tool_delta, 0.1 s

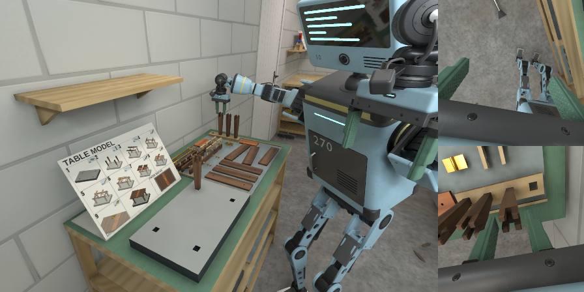R 17 438 1432, 0 100 0, -89 0 46, 38. L 280 181 353, 0 100 0, -39 0 92, 110. Base. Camera 621, 1 43 90, 100 -1 0

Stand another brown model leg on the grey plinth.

R500500517500500500500 L500500500
